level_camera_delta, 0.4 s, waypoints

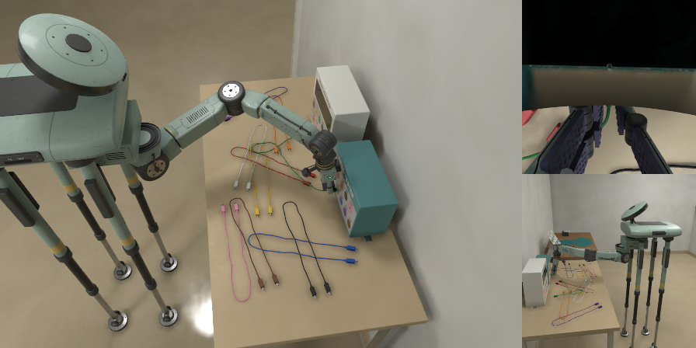R 253 1112 860, 22 97 4, 16 0 -99, 12. Base. Camera 1175, 0 77 64, 100 0 0

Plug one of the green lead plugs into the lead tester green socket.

R510501502500500498489 B500500500
